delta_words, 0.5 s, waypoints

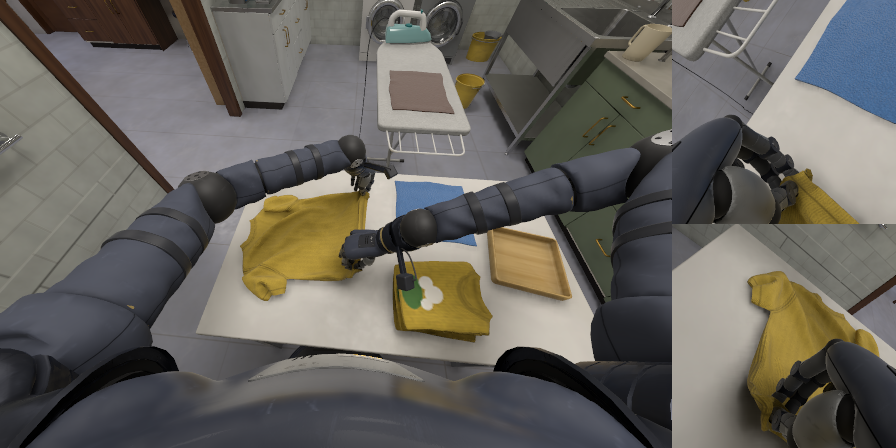R 51 554 227, -1 100 0, -98 -1 18, 0, tips 17 44 122, 21 59 126, 4 57 125, -13 52 122, -28 54 110. L 86 552 476, -6 99 -13, -50 -14 -85, 0, tips 17 -46 121, 23 -58 126, 4 -55 124, -13 -52 122, -28 -54 110. Base. Head 0 57. Camera 632, 0 84 54, 100 0 0

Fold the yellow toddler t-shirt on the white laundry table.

R right 29 down 30 near 4 tipright 2t501521490i499482493m500492497r500501500l500500500 L right 31 down 28 near 3 tipnear 1 tipright 2t502482491i497517493m501504498r500499500l500500500 B500500500 E499500
